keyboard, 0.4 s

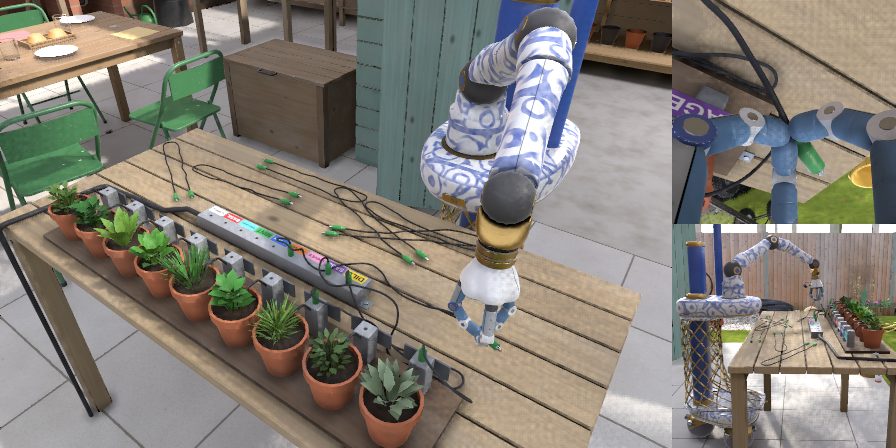R 226 630 560, -4 99 -12, 80 -4 -60, 1, tips 0 -4 133, 11 7 133, -8 5 132. Base. Camera 736, -1 58 81, 100 1 0

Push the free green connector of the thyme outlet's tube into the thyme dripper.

> a27 r35 k10 e34 l3 x1 thumb 0 2 -2 index -3 -2 -2 middle 3 -2 -3
